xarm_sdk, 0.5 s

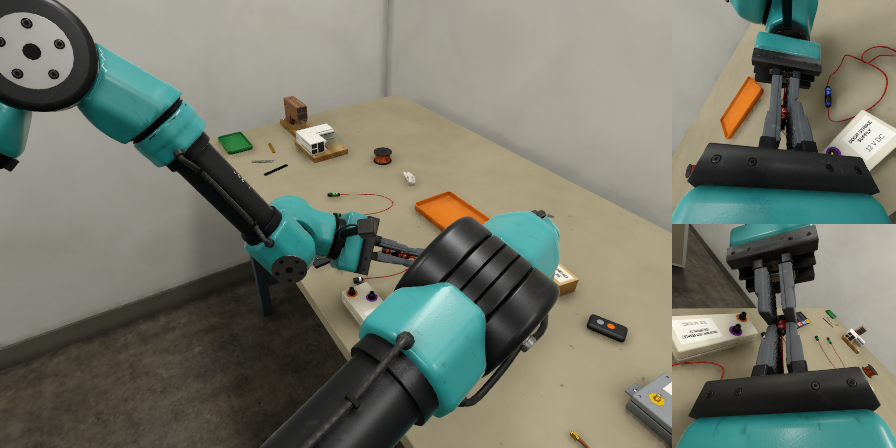R 717 -172 95, -23 97 1, 69 16 71, 9. L 692 -155 116, 55 -74 -38, -69 -14 -71, 11. Camera 165 -393 600, 67 45 -59, 54 -84 -4
right.set_servo_cartesian([717.3, -171.8, 94.7, 89.6, -45.1, -166.2])
right.set_gripper_position(81)
left.set_servo_cartesian([691.8, -154.8, 115.8, -118.2, -36.2, -126.0])
left.set_gripper_position(100)

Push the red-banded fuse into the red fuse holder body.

right.set_servo_cartesian([717.0, -172.1, 94.4, 89.6, -45.0, -166.2])
right.set_gripper_position(0)
left.set_servo_cartesian([688.8, -150.9, 118.8, -118.2, -36.2, -126.0])
left.set_gripper_position(192)
